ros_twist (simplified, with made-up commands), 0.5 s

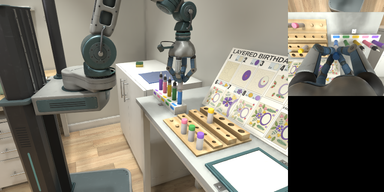R 492 -49 161, 0 0 -100, 52 85 0, 14, tips 0 -16 156, 17 0 157, 0 17 157, -17 0 157. Base. Camera 255 -813 406, 9 92 -38, 99 -11 -3

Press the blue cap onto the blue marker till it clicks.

twist: {linear: {x: 0.000, y: 0.002, z: -0.043}, angular: {x: 0.00, y: 0.00, z: 0.00}}
gripper: {position: 0.000}
thumb: {thumb_x: 0.000, thumb_y: 0.000, thumb_z: 0.000}
index: {index_x: 0.000, index_y: 0.000, index_z: 0.000}
middle: {middle_x: 0.000, middle_y: 0.000, middle_z: 0.000}
ring: {ring_x: 0.000, ring_y: 0.000, ring_z: 0.000}
cmd_vel: {linear: {x: 0.000, y: 0.000}, angular: {z: 0.000}}
